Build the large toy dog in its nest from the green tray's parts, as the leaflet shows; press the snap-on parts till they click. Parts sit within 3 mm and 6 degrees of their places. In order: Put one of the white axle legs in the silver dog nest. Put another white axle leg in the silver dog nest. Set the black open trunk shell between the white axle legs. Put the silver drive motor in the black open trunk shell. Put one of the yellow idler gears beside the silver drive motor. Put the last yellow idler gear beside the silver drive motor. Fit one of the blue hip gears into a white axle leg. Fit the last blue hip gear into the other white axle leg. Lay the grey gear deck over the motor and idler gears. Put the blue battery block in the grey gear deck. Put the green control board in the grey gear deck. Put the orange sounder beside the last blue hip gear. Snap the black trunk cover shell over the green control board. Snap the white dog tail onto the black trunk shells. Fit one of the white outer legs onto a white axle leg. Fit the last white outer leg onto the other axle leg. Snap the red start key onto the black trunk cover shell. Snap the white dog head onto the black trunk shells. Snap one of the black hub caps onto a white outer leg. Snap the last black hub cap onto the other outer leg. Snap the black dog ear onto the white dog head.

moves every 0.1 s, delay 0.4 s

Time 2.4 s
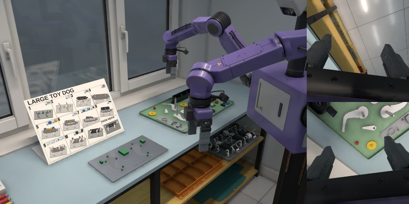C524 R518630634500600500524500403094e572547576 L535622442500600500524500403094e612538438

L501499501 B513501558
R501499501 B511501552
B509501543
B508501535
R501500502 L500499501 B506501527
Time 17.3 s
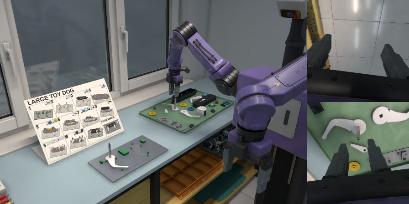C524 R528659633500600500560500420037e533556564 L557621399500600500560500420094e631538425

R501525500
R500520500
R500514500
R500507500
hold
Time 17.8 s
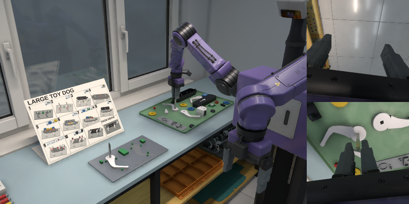C524 R531665634500600500559500419016e533558568 L557621399500600500560500420094e631538425

hold
R500500500500500500484
hold
hold
hold
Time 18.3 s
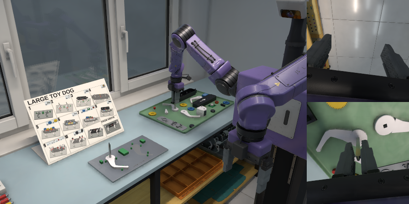C524 R530671634500600500559500419016e533560571 L557621399500600500560500420094e631538425

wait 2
R500494500
R500487498500501500500
R496475492500506500500e498490480
R492469483500514500500
R484473469500526500500
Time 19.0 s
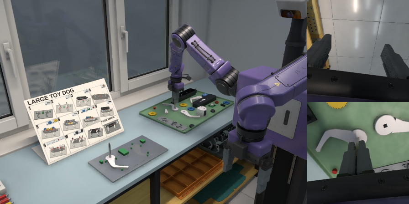C524 R530671634500600500559500419006e533560571 L557622399500600500560500420094e631538425

R476483455500537500500
R470493444500546500500
R467498439499550500500e490499442
R467500436499553500500e492503441
R467500435499553500500e496505441
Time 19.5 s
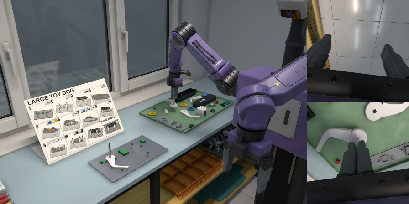C524 R527661628500600500542501409006e532556562 L557621399500600500560500420094e631538425

R466500435499554500500e501505442
R466500436499554500500e505507444
R466501436499554501500e508508447
R466501436499553501500e511509449
R466500435500553501500e514509453
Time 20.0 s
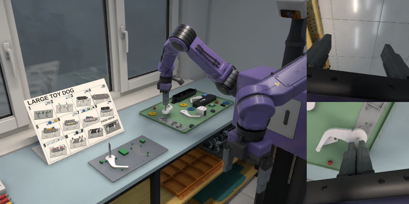C524 R513660602500600501470501405006e528555538 L557622399500600500560500420094e631538425

R466500435500553500500e515510456
R466500435499554500500e516511460
R466500436499554501500e515513464
R465500436499554501500e515513468
R465500436500553501500e513513472
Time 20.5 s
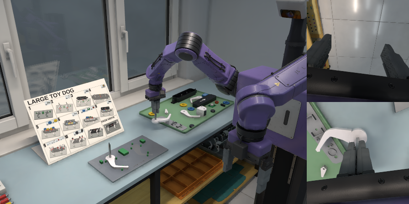C524 R499660575500600501411500454006e532559515 L557621399500600500560500420094e631538425

R466500437500552500500e511513477
R469500441499548500500e508509484
R475503452499539501500e504504493
R482506466499528501500e500502498
R489509481500516501500
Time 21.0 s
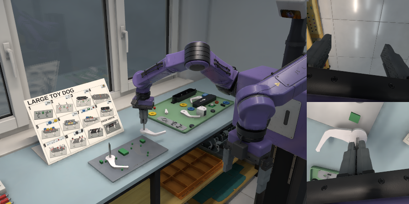C524 R484660548500600501405500531006e538564499 L557621399500600500560500420094e631538425

R495510492
R498508497500503500500
hold
hold
hold
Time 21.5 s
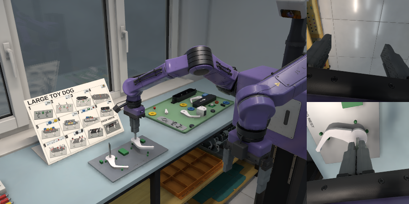C524 R476662532500600500429500570006e540567495 L557621399500600500560500420094e631538425

hold
R501501500
R501502500499499500500
R501504500
R500505500
R500506500
R500506500
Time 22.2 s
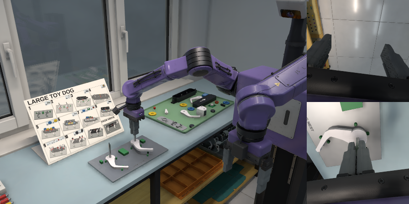C524 R475664531500600500430500571006e539568495 L557622399500600500560500420094e631538425

R500506500
R500506500
R501507500
R501507500
R501506500
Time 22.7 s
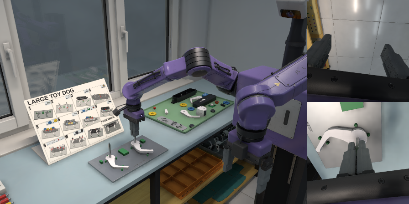C524 R475666531500600500429500571006e538569495 L557622399500600500560500420094e631538425

hold
R500500500
hold
hold
hold
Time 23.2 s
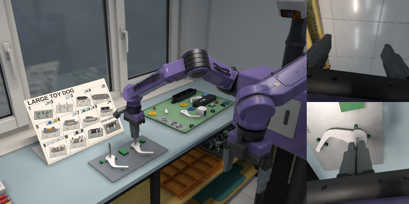C524 R475669531500600500429500571006e537570495 L557622399500600500560500420094e631538425

hold
hold
R500500500500500500518
hold
hold
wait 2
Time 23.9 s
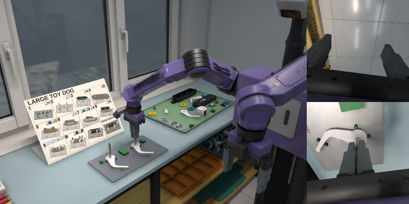C524 R475669531500600500429500571006e537570495 L557622399500600500560500420094e631538425

hold
R500498500 L500498500
R500492500e501492500 L500492500e500492500
R500484500e500484500 L500484500e500484500
R500478500e500478500 L500478500e500477500
R500480500e500479500 L501480500e500479500
R500487500 L500488500e500486500
L500495500
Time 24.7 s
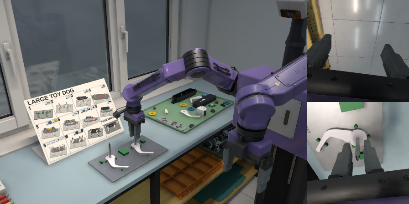C524 R475669531500600500429500571024e537570495 L557621399500600500560500420094e631538425

R500499500
hold
hold
hold
R501493501
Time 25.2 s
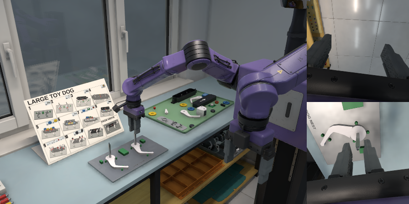C524 R475662531500600500429500571024e537562495 L557614399500600500560500420094e631530425

R502487504
R506483514
R512484526
R521489545e498488512
R528494561e492489518
R534498572e487490525
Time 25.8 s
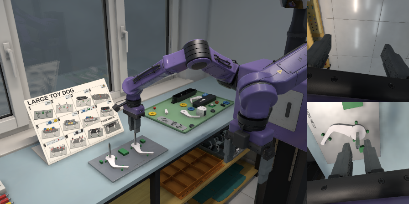C524 R476660532500600500429500571024e537561496 L557614399500600500560500420094e631530425

R536500576500499500500e483491532
R537500578e481492537
R537500578501499500540e479494542
R537500579501499500540e478496546
R537500579501499500540e479499550
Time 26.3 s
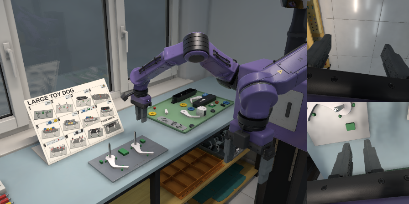C524 R484656551500600499429500571024e536556502 L557614399500600500560500420094e631530425

R537500579501500500523e480502554
R537500579e483505558
R537499579501499500500e486507561
R536500579e490510563
R536500579e494512565
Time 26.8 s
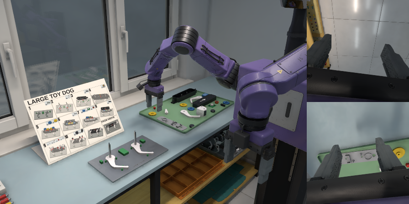C524 R500656584499600499428500570075e527553520 L557614399500600500560500420094e631530425

R536500580e498515566
R537499580e503518566
R537499580
R537499579501499500500
R537500579
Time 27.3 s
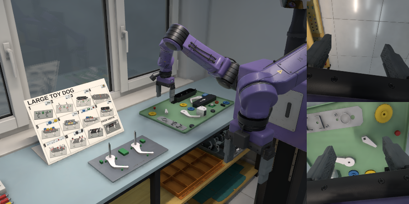C524 R515656617499600499428500569088e522556546 L557614399500600501560500420094e631531425

R536500580
R536501580
R535505578e529557557
R532512572502499500500e531572552
R525522557e531573542
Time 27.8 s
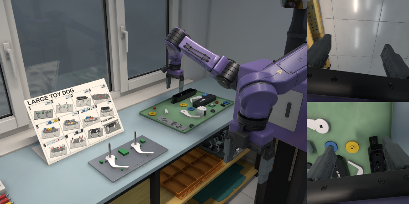C524 R531655650499600499427500568088e526565575 L557614399500600501560500420094e631531425

R517530540501498500500
R510527522
R505519510
R501509504
hold
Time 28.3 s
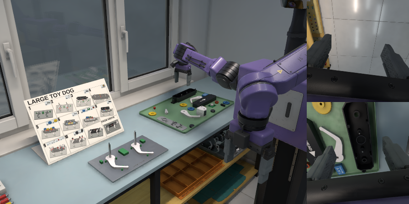C524 R546659681500600499427500568088e539589599 L557614399500600500560500420094e631531425

hold
hold
hold
R500502499500501500479
R500506497
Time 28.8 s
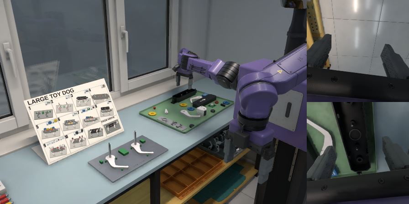C524 R548667687500600500426500567088e545600604 L557614399500600500560500420094e631531425

R501515495
R501523494500501500500
R501529495
R501529497
R501523499
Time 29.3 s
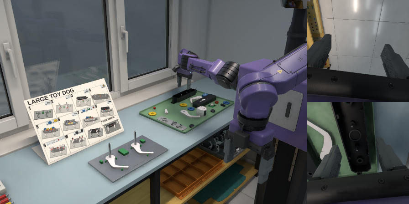C524 R548668687500600500427500568067e545600604 L557614399500600500560500420094e631530425

R501515500
R500507500
R500503500
hold
R500500500500500500460
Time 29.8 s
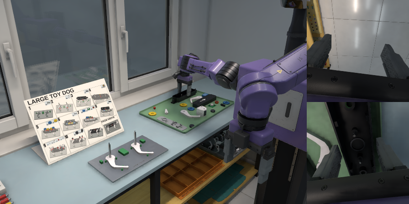C524 R549679685500600500427500568067e546602604 L557614399500600500560500420094e631531425

R500500500500500500460
R500500500500500500460
R500500500500500500490
R500500500500500500490
R500500500500500500490
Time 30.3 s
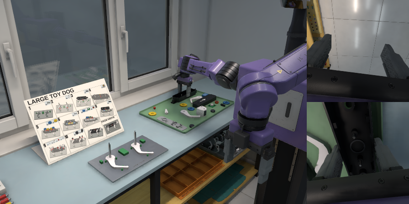C524 R549680685500600500427500568057e546603604 L557614399500600500560500420094e631530425

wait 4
R500494500
R499487498
R495477492501496500500
R489472482501491500500
R479473465500482500500e467450474
R472479448499473500500
R468485432499466499500
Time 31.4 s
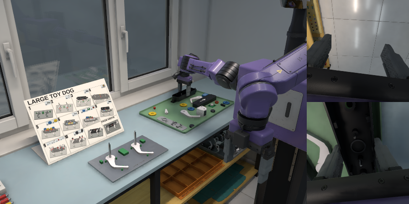C524 R549678685500600500427500568057e546602604 L557614399500600500560500420094e631531425

R467487422499462499500
R470487417499461499500
R475486415499460499500
R479486414499460499500
R482486414499460499500e491460433
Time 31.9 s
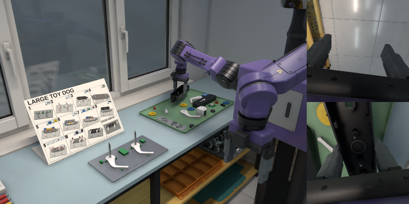C524 R539669667499600501409499541057e533582593 L557614399500600500560500420094e631531425

R483486414499461499500e497464432
R484486414499461499500e504467431
R485486414499461499500e511469431
R485486415499460499500e518472431
R484486415498460499500e524475431
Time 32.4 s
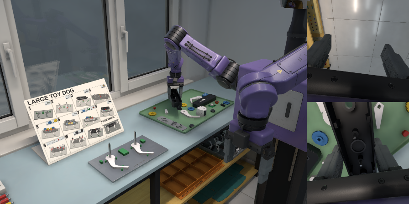C524 R528663632499600501401500484057e524561566 L557614399500600500560500420094e631531425

R482486416499461500500e531479432
R480486416499461500500e536483434
R477486417499461500500e541487439
R473486419499460499500e542492445
R468486420499460500500e540496453
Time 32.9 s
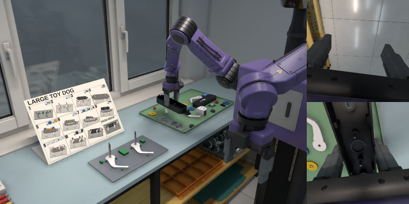C524 R521657596500600501426501433057e528548536 L557614399500600500560500420094e631530425

R462487423499461500500e534499463
R457489426499461500500e526497480
R450492430499461500500
R444495434499461500500
R437498439499461500500
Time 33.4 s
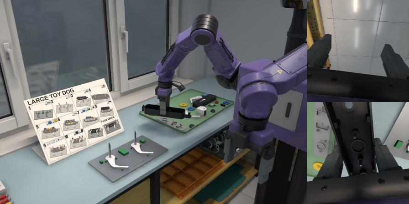C524 R510651562500600501474501403057e545543510 L557614399500600500560500420094e631531425

R433499444499461500500e475517500
R431500452499462501500e468521503
R433500460498465501500e465523505
R444503471499472501500
R459506480499480501500
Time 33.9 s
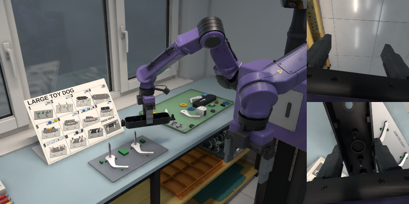C524 R488649534501600501531501405057e549544503 L557614399500600500560500420094e631531425

R476510490499488501500
R489510495
R496507499
hold
hold
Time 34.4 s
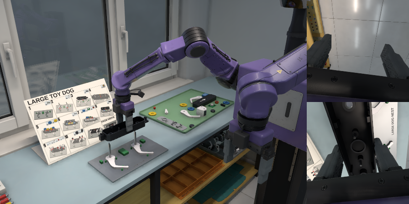C524 R465651520501600501568500426057e536553505 L557614399500600500560500420094e631530425

hold
R500500499
R500502499501500500500
R500506499
R500509500
R500511500
R500512501
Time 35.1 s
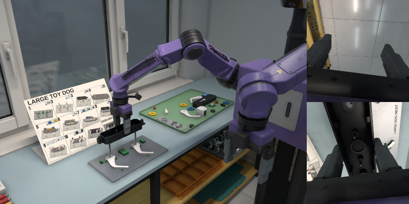C524 R463653519500600500570500429057e534555506 L557614399500600500560500420094e631530425

R501513500
R500514500
R501518500
R500523500
R500527500e492515497
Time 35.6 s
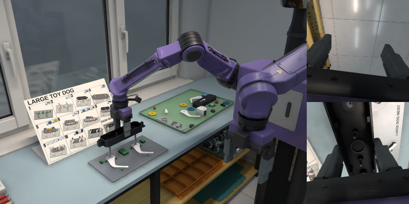C524 R463657519500600501570500429057e532557505 L557614399500600500560500420094e631530425

R500528500500500501500e492516497
R500526500e492516497
R501523500
R501517500
R501513500
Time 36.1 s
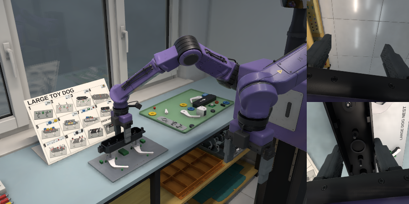C524 R463665519500600501570500429057e529561505 L557614399500600500560500420094e631530425

R500507500
hold
hold
hold
R500500500
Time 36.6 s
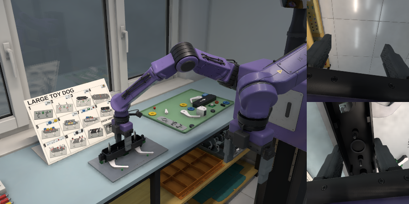C524 R463675519500600501570501429057e527567505 L557614399500600500560500420094e631530425

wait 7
R500500500500500500516
hold
hold
hold
hold
R500496500
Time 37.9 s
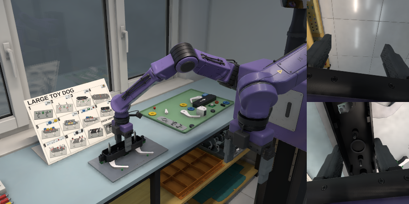C524 R463675519500600501570501429059e526567505 L557614399500600500560500420094e631530425

R500491500
R501483502
R504475505500501500500
R513476514500502500500
R525484526500505500500
R539493541500507499500e512476508
R549498552500509499500e511475513
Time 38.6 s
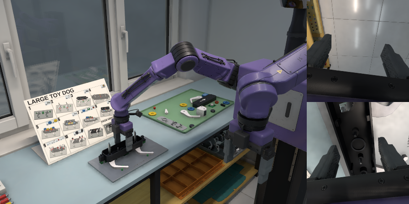C524 R463673519500600501570501429073e527566505 L557614399500600500560500420094e631530425

R555500559500510499500e510474518
R558500561500511500500e508474525
R560500562500511500500e506476529
R560500563500511500467e505478533
R560500563500511499500
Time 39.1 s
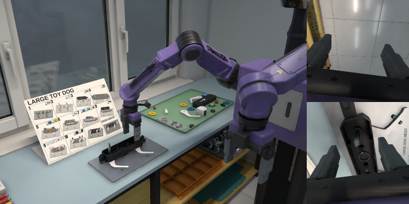C524 R474667531500600500565501424073e532556508 L557614399500600500560500420094e631530425

R559500563501511499500
R559500563501511499500
R559500563501511499500e502489548
R560500563500511499500e503492550
R559500563500512500500e504496551
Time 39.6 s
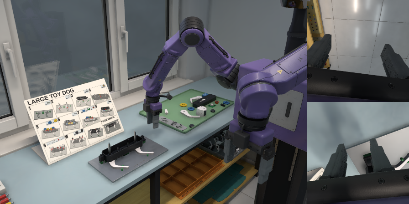C524 R499667558499600500552500414040e535545521 L557614399500600501560500420094e631530425

R559501563501512500500e505499552
R560501563501511499500e505503550
R560501564501511499500e499510545
R560500564501511499500e491519541
R560499564501511499500e484528539
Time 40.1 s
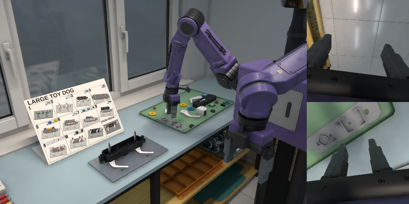C524 R524667584499600499537500407040e537540542 L557614399500600501560500420094e631530425

R559499565501511499500e485532542
R558499564501511500500e488537544
R556499562501510500500e491541545
R548501552502509499500e494540539
R536505540502506499500e497534532
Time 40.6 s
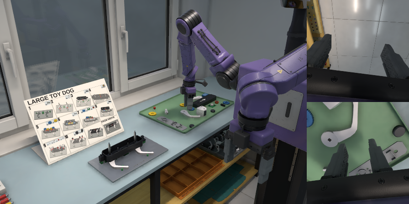C524 R549667610499600499521499402040e536545562 L557614399500600500560500420094e631530425

R522508524501504499500e498527522
R511510513501502500500e497520513
R504509505e496513506
hold
hold
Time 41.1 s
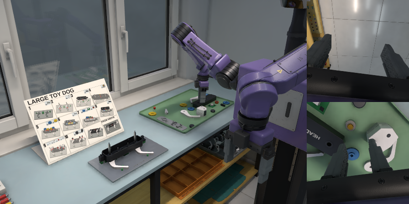C524 R571668633500600499507499400040e532560580 L557614399500600500560500420094e631530425

hold
hold
R502503499500500500479
R504508498
R506518497
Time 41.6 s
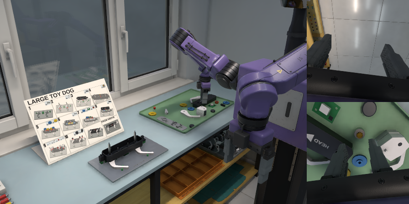C524 R573671636500600500505500400040e531566583 L557614399500600500560500420094e631530425

R507525496
R505525498
R503519499
hold
R500504499
hold
